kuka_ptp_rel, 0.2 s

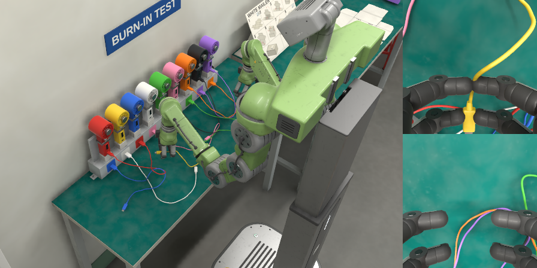R joints 23 -18 55 76 118 150 6, 426 -342 110, 0 0 -100, 0 100 0, 39, tips 19 -27 131, 18 27 130, -18 27 130, -18 -27 131. L joints -11 5 18 91 118 144 91, 499 137 79, 7 6 -100, -76 65 -1, 0, tips 19 8 129, 18 -5 128, -18 -12 132, -18 12 132. Torso joints 759. Base. Camera -344 1065 1531, 40 -55 -73, -79 -61 3

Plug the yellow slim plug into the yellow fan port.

R: GRIP(38.3)
L: PTP_REL {A1 3.32, A2 -4.12, A3 3.01, A4 3.23, A5 2.23, A6 -3.30, A7 -17.71}
L: SET_ring({ring_x 0.0, ring_y -0.9, ring_z -1.0})
